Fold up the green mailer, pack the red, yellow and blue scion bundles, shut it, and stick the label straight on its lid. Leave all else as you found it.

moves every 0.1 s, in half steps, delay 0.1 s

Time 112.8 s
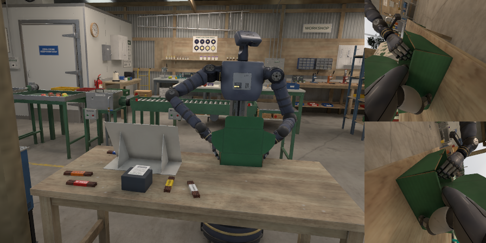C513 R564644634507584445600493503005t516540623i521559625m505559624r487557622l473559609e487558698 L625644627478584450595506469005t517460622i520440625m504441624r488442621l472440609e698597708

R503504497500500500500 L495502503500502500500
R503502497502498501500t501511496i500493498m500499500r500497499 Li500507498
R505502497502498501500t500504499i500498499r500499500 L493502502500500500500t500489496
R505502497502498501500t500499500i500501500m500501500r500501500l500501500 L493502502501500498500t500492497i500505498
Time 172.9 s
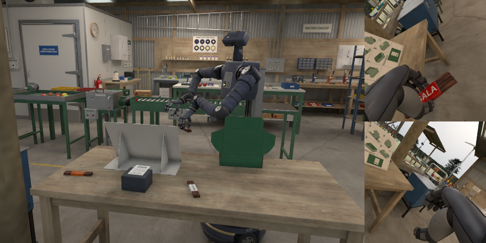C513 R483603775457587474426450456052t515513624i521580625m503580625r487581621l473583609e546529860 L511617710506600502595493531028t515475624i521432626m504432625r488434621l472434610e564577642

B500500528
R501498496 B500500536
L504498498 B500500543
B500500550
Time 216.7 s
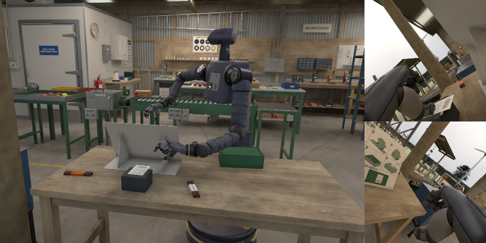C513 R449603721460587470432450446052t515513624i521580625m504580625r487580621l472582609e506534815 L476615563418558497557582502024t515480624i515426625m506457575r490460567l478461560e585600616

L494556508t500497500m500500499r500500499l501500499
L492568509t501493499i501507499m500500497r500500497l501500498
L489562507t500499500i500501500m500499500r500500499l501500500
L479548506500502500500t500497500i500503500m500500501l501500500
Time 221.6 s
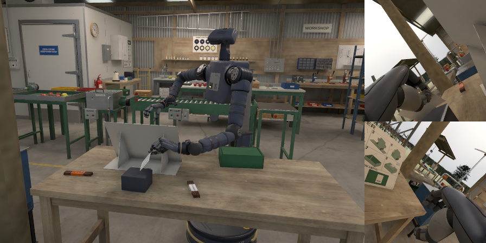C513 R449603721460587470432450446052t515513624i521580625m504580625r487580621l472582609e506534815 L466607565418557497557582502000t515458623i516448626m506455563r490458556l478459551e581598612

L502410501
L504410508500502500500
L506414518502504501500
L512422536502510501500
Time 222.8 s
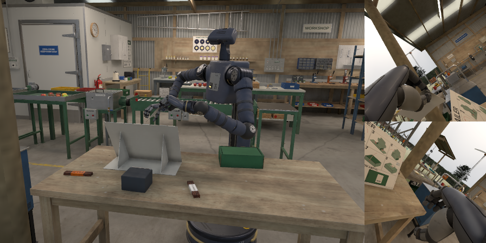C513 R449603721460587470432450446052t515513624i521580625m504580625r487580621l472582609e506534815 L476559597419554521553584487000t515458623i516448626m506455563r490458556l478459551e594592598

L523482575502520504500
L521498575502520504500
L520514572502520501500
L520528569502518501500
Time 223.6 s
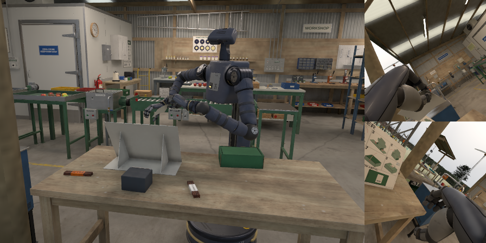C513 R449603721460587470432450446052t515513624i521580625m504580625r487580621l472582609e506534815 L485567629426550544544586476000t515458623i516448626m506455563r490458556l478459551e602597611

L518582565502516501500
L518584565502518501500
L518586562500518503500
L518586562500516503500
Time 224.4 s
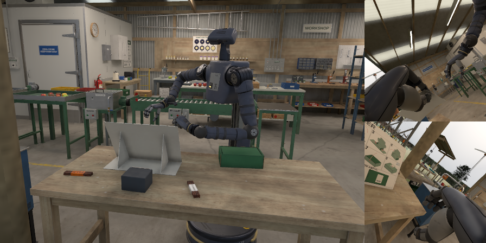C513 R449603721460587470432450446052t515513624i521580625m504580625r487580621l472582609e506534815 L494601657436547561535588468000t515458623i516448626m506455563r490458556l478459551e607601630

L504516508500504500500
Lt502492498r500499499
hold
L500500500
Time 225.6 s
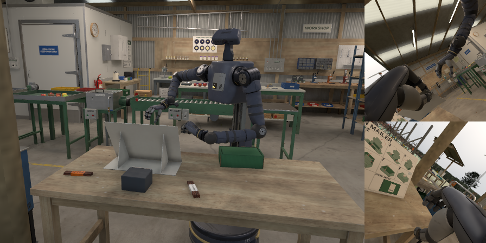C513 R454603702466587463442450436052t515513624i521580625m504580625r487580621l472582609e494534803 L510608651429547553538588472000t515458623i516448626m506455563r490457556l478459551e629601639

B475498570
R501500498 L503498500 B473498574
B472498576
B472498578
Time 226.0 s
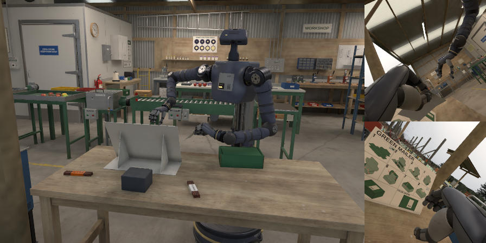C513 R467603679475587457457450425052t515513624i521580625m504580625r487580621l472582609e483534786 L532608641419547536543588481000t515458623i516448626m506455563r490457556l478459551e651601656

B472498580
B472498580
B472498578
B473498575
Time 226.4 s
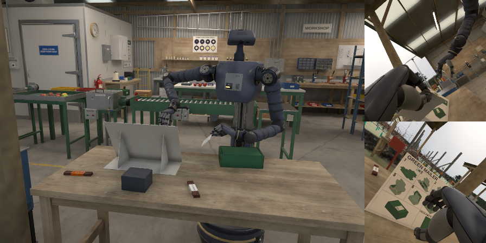C513 R483603659484587453474450417052t515513624i521580625m504580625r487580621l472582609e477534770 L555608637414547518546588491000t515458623i516448626m506455563r490457556l478459551e666601673

B474498571
B476498566
B479498559
L497500500 B482499551
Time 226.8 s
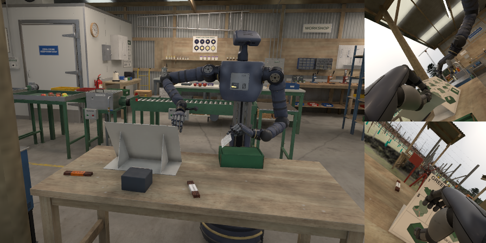C513 R505603644495587450492450414052t515513624i521580625m504580625r487580621l472582609e474534750 L580608638412547499547588501000t515458623i516448626m506455563r490457556l478459551e680601697

R497500500 B484499543
B487499536
B491499528
B494499517
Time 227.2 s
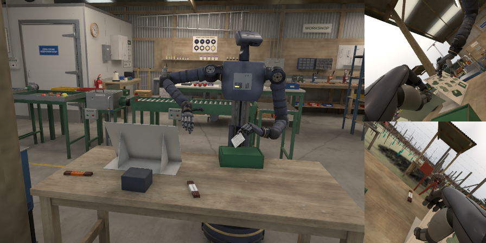C513 R520603637502587450505450414052t515513624i521580625m504580625r487580621l472582609e475534737 L595608641413547486546588508000t515458623i516448626m506455563r490457556l478459551e686601716

R497502500 L497502497500502500500 B498499508
hold
L498500499
hold
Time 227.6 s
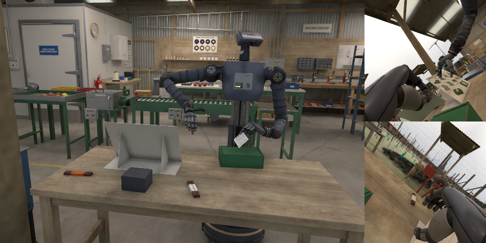C513 R522603636503587450507450414052t515513624i521580625m504580625r487580621l472582609e475534736 L597608641413547485546588508000t515458623i516448626m506455563r490457556l478459551e686601717

hold
hold
hold
hold
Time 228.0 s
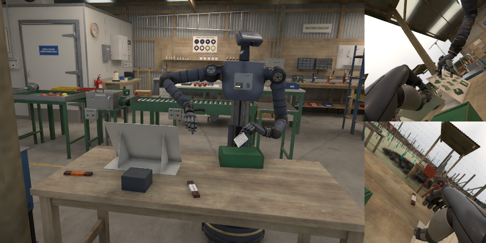C513 R522603636503587450507450414052t515513624i521580625m504580625r487580621l472582609e475534735 L597608641413547485546588508000t515458623i516448626m506455563r490457556l478459551e686601717

R525480492505486504500t500502500i500498500m500498500r500499500l500499500 L498516496 B500500500
R551460486509474508500t500505500m500499500r500497500l500497500 L496530492500498500500
R562452482511468509500t500503500i500497500m500497500 L498522493
R562456482511468509500t500503500m500499500r500496500l500496500
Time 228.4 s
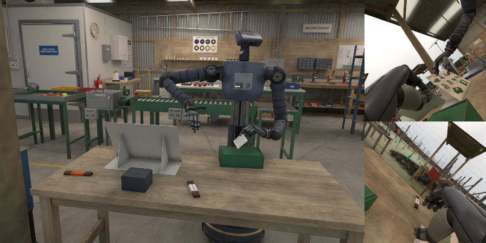C513 R529598634506589455519454413048t515516624i521578625m504579625r487578621l472580609e475533733 L597612640413547484546588509000t515458623i516448626m506455563r490457556l478459551e684602716

R562458482509468508500t500508499i500496500m500498500
R561462483509466508500t500504500i500496500m500495500r500497500l500497500
R561468483511466509500t500503500i500498500m500498500
R561474483511468509500i500497500m500498500r500497500l500497500
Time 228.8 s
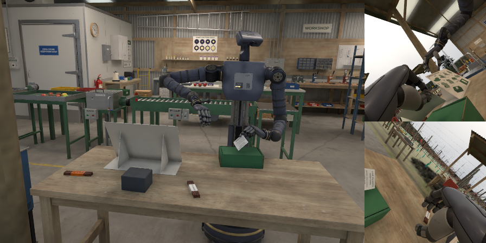C513 R543589630511592463543463418038t515521624i521574625m504575625r487575621l472577609e475532723 L597612640413547484546588509000t515458623i516448626m506455563r490457556l478459551e684602716

R562484482511468509500t500501500i500499500
R562492482511468509500t500506499i500497500m500498500r500496500l500496500e513480422
R561500483511468509500t500503500i500497500m500496500e519478419
R561506483511468509500t500503500i500495500m500496500r500496500l501496500e526488420
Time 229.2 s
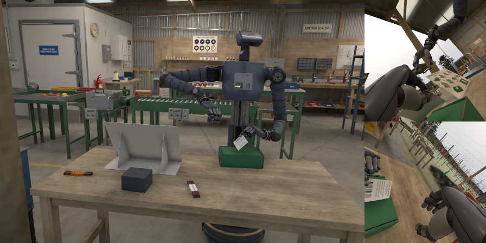C513 R556586626511596474564473428033t515524624i521572625m504573625r487571621l472573609e478529707 L597612640413547484546588509000t515458623i516448626m506455563r490457556l478459551e685602716

R562516482512468507500m500496500 L500500500
R562526482512468507500i500499500m499500500r500497500l500497500
R561536483511468509500t500506499i500497499m500499500
R561544483511468509500t500503500i500496500m500496500r500497500l500497500
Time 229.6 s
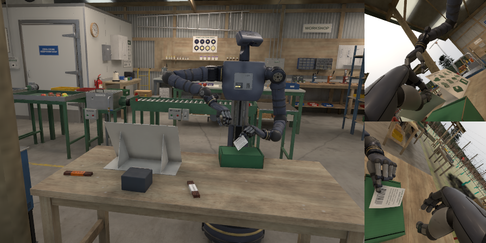C513 R570591623510598485581483444028t515526624i521568625m504570625r487567621l472569609e486528689 L597612640413547484546588509000t515458623i516448626m506455563r490457556l478459551e684602716

R562550482509468508500t500502500
R562552482509468508500t500501501i500497501m500495500r500496500l500496500
R562554482511468509500t500502500m500496500
R560550485509470508500i500498500m500499500 Lt502491497i502511496
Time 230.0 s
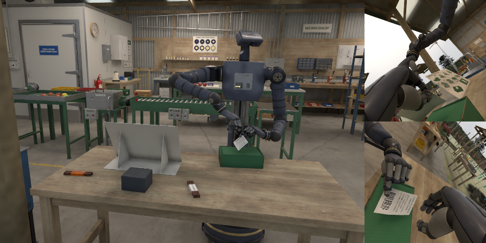C513 R581600619507600494592491462020t515529624i521564625m504565625r487564621l472566609e495533677 L597612640413547484546588509000t515458623i516448626m506455563r490457556l478459551e684602716

R538530493505482504500t500502500m500498500e542516465
Rt500503499i500497499m500499500
R497500500t500501500i500500499
Rt500503499i500498499
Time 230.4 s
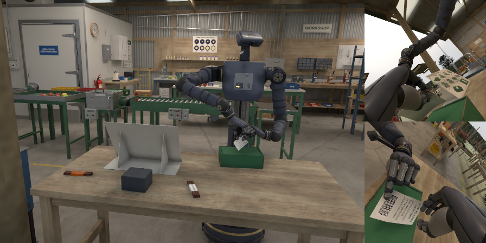C513 R589607617504600499597496475014t515532624i521561625m504563625r487562621l472564609e504537668 L597612640413547484546588509000t515457623i517447626m506455563r490457556l478459551e685602716

R500500500500500500500t500507498i500496499m500498499
Rt501511497i500494499m500497499
L491502498e501498490
Rt499493503i500505502m500501501 L470506495500502500500e499500473
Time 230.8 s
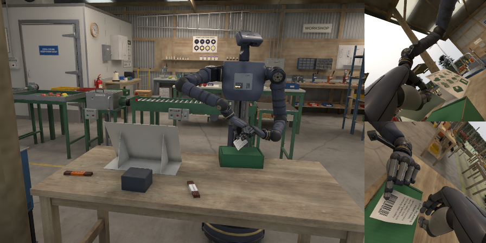C513 R589607617504600499597496475003t516541621i521556624m504560624r487562621l472564609e504537668 L597612640413547484546588509000t515457623i517447626m506455563r490457556l478459551e685602716

L461512493500504500500e493502468
R497500500i500505501 L467516493500504500500e492504472
L480520496e497502479
L496522499e506500487
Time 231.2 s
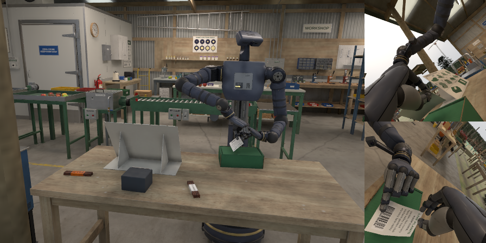C513 R589607617504600499597496475014t515532625i521562625m504562625r487562621l472564609e504537668 L589615639413547486546588508000t515457623i517447626m506455563r490457556l478459551e683602710

L507522501e508498494
L513518503
L516518503
L517518501
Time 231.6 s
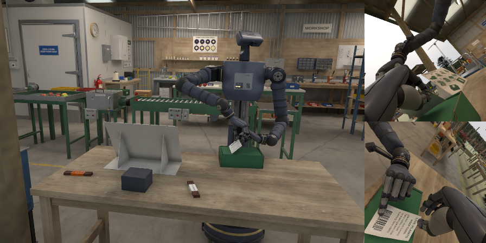C513 R589607617504600499597496475015t515532625i521562625m504562625r487562621l472564609e504537668 L591619639413547486546588507000t515457623i517447626m506455563r490457556l478459551e685602709

L517520501
L516520500
L514520499
L513520498
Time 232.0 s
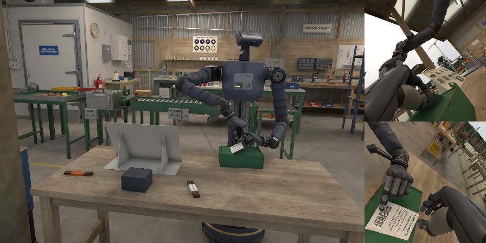C513 R589607617504600499597496475015t515532625i521562625m504562625r487562621l472564609e504537668 L595624639413547486546588508000t515457623i517447626m506455563r490457556l478459551e685602710

L510516498
hold
hold
hold
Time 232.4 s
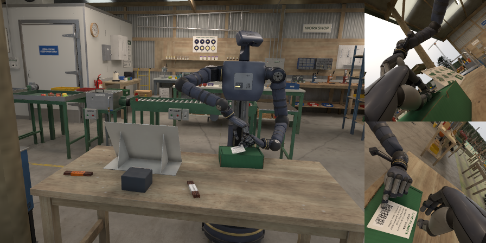C513 R589607617504600499597496475015t515532625i521562625m504562625r487562621l472564609e504537668 L596626639413547486546588508000t515457623i517447626m506455563r490457556l478459551e685602710

R500528503
R500558506
R501570508
R498566506
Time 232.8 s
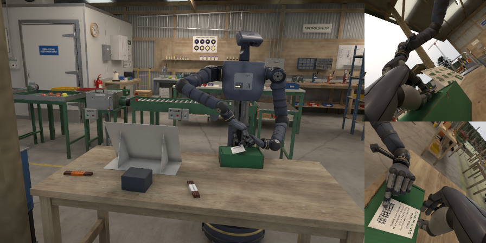C513 R589613618504600500597496475015t515532625i521562625m504562625r487562621l472564609e505540669 L596626639413547486546588508000t515457623i517447626m506455563r490457556l478459551e685602710

R499552504 L503500500
R500538503
R500528500e506508500 L504500498
R502526501 L503500497
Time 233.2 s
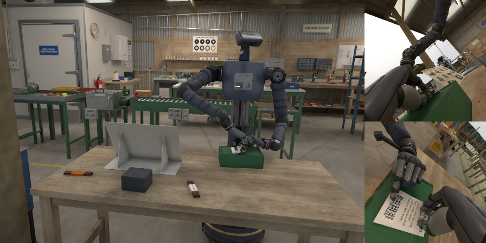C513 R589626619504600499597496475015t515532625i521562625m504562625r487562621l472564609e508548669 L597626639413547486546588508000t515457623i517447626m506455563r490457556l478459551e685602710

R500516500 L503500497
Rt500500499 Lt501494498i501509497
R499514502 L500500497t501498499i501503499
L500498497t500501500i500499500
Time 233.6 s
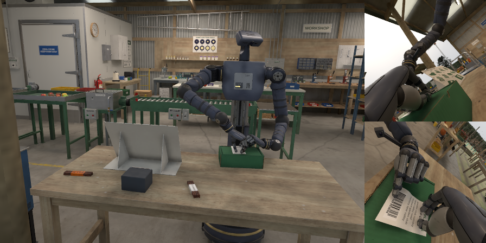C513 R589627619504600499597496475015t515532624i521562625m504562625r487562621l472564609e508548669 L597626639413547486546588507000t515457623i516447626m506455563r490457556l478459551e685602709

L500496497t500502500i500498500
Lt500501500i499500500
Rt500502500i500499500 L500498500t500502500i500499500
Rt500507499i500497499m500499500 L500498503t500507500i499494499m500500502r500501501l500501501
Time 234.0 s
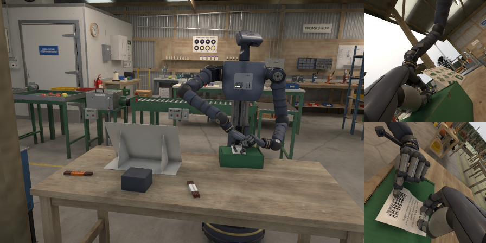C513 R589627619504600499597496475015t515531624i521561625m504561625r487562621l472564609e508548669 L597626638413547486546588507000t515459623i516445626m506455563r490457556l478459551e685602709

Rt501511497i500495498m500498499 L504496511t500509501m500501505r500501502l500501504
Ri500496499 L507494519t501509501i499495500m500501503r500502506l500501503
Rt500505499i500499500m500499500 L511494525t502506500m500502505r500501504l501501506
R499508502t499499501m500501501 L512492529m500502504l501501504
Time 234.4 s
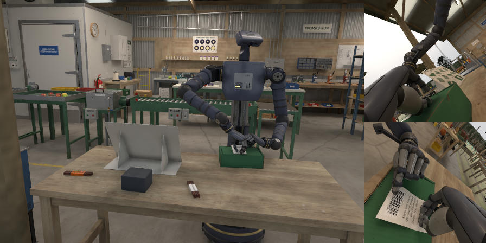C513 R589628619504600499597496475002t517541621i521556623m504559623r487562621l472564609e508548669 L598625641413547486546588508008t512470624i516440625m506456567r490459560l478460554e687602713

Rt499497501i500502501 L523488525t505500500m500501504r500500502l501501504
R496506502t499495501i500503501 L536484520t506498500
R497500503t498494502i500504501m500502501 L550478516t506497500m500500502r500500502
R496492507t498494502m500502501 L561472515t506496500m500499502r500500502e551480520
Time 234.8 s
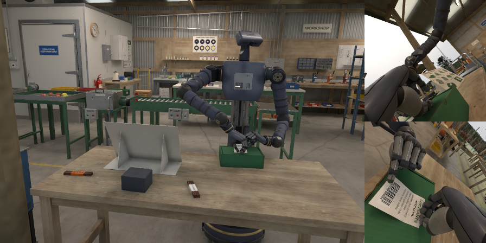C513 R589628619504600499597496475005t517539622i521557624m504560624r487562621l472564609e508548669 L604622646413547486546588507009t514472624i515439626m507458572r490459563l479461559e693600718

R500488518t499494502i500503501m500502501 L566460511t503496500r500500502
R502488528i500502501 L566452511m500499501r500500502
R501500530 L553456511t500498500m500499501r500500502
R499510523i500501500 L536468507t499499500
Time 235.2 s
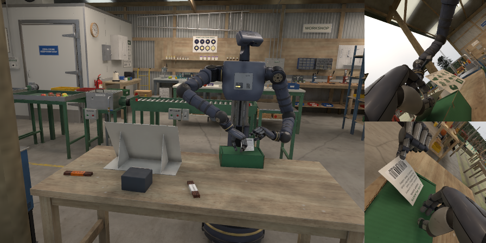C513 R590626624504600499597496475014t515532624i521561625m504562625r487562621l472564609e505546671 L618613648413547486546588508005t518468624i515439626m507457574r490459565l479461559e704594723

R500516513 L519484503t498499500
R500512503 L506496500t498500500
R500502503 Lt498500500
R501496508
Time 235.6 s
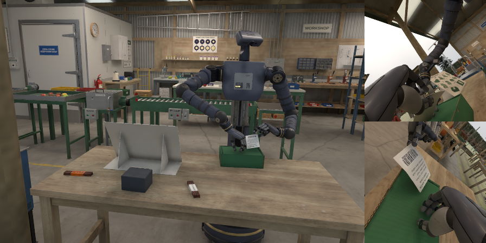C513 R589627626504600499597496475015t515532624i521562625m504562625r487562621l472564609e505547671 L621610649413547486546588507004t517467624i515439626m507456574r490459566l479461559e706593723

R503490518t500499500 Lt498501500
R504488527
R501498530
R501510524e496496502
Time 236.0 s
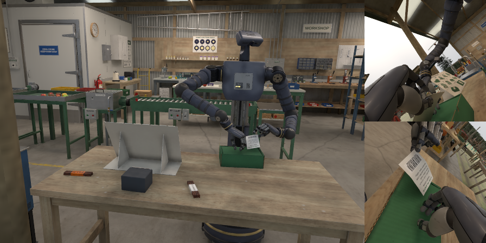C513 R590626630504600499597496475016t515531624i521562625m504562625r487562621l472564609e503545672 L621610649413547486546588508005t515468624i515439626m507456574r490459566l479461559e706593723

R501516511
R502512501
R500508500
hold
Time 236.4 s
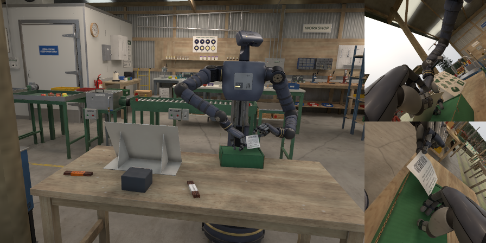C513 R590628632504600499597496475016t515531624i521562625m504562625r487562621l472564609e503545672 L621610649413547486546588507005t515468624i515439626m507456574r490459566l479461559e706593723

hold
Lt500501500
Rt500501501
R500504503
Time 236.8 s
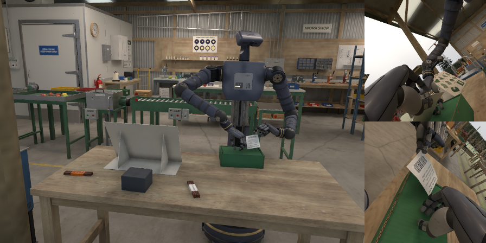C513 R590628632504600499597496475016t515531624i521562625m504562625r487562621l472564609e503545672 L621610649413547486546588507006t514468624i515439626m507456574r490459566l479461559e706593723

R500496506
R501492511 Lt501500500
R502486523
R502494528 Lt501499500
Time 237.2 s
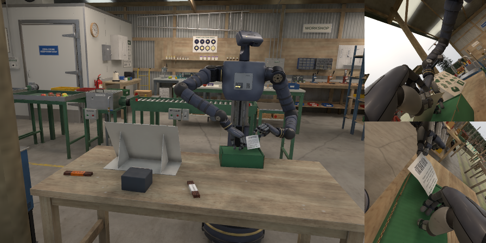C513 R590626634504600499597496475015t515532625i521562625m504562625r487562621l472564609e502544673 L621610648413547486546588508006t515469624i515439626m507456574r490459566l479461559e706593723

R501506527t500499499
R500514518
R500516506
R500502500498500499500
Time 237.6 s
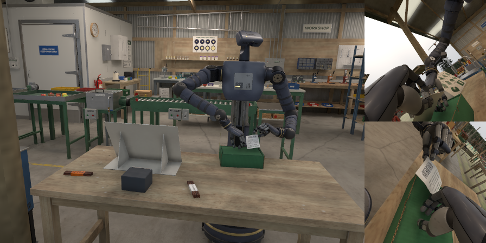C513 R590627639504600499597496475015t515532624i521562625m504562625r487562621l472564609e501545674 L621610649413547486546588508005t515468624i515439626m507456574r490459566l479461559e706593723

R499482502498500496500
R500460500498500487500
R497442500496500483500
R497450500498500487500 Lt499500501
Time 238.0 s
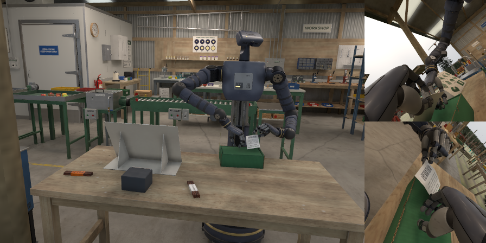C513 R591624639508600498596492475016t515531624i521562625m504562625r487562621l472564609e499544676 L621610648413547486546588508005t515468624i515439626m507456574r490459566l479461559e706593723

hold
R500496500 Lt499500500
R501500498500500500500
hold
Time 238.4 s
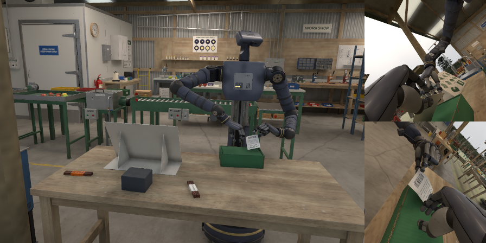C513 R590617639513599497596486475016t515531624i521562625m504562625r487562621l472564609e496542679 L621610649413547486546588508005t515468625i515439626m507456574r490459566l479461559e706593723

hold
hold
hold
Lt501500500
